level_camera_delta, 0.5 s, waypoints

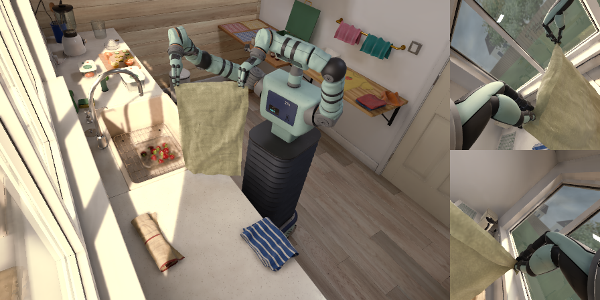R -157 600 1042, -1 90 -43, -2 -43 -90, 0, tips 13 31 105, 18 41 105, 5 41 106. L 101 602 1061, -15 96 -22, 55 26 79, 0, tips 13 -31 105, 19 -42 106, 3 -42 106. Base. Camera 2063, 4 67 74, 100 -6 0

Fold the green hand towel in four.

R499500500501500499500t502523490i498485493m499493496 L500500500501500499500t502476490i498515492m501509495 B471436659
